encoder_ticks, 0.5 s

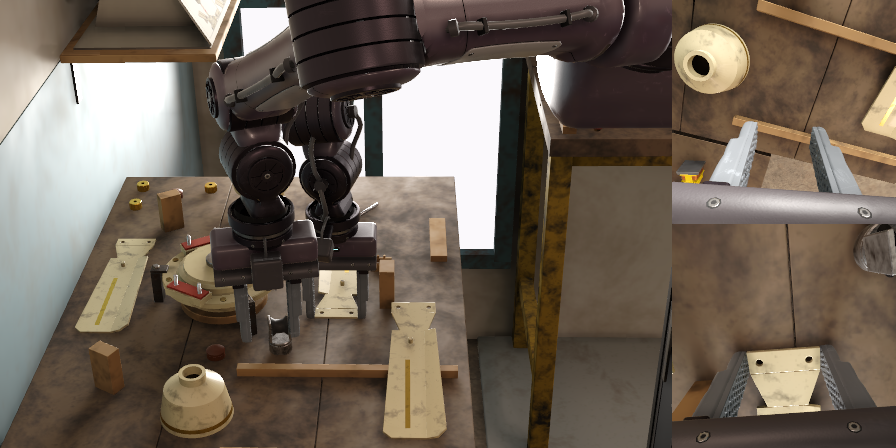R joints 79 15 -125 93 -53 -12 -104, 384 -59 12, 0 0 -100, 100 0 0, 58. L joints 101 36 -126 106 -60 1 -101, 441 167 142, 0 0 -100, -98 -19 0, 42. Torso joints 833. Base. Camera 287 1169 861, 7 -86 -50, -100 -6 -3
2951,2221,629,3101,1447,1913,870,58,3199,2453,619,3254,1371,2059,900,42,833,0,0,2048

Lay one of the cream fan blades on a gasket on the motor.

3022,2255,670,3189,1381,1939,916,46,3199,2453,619,3255,1371,2058,900,42,833,0,0,2048
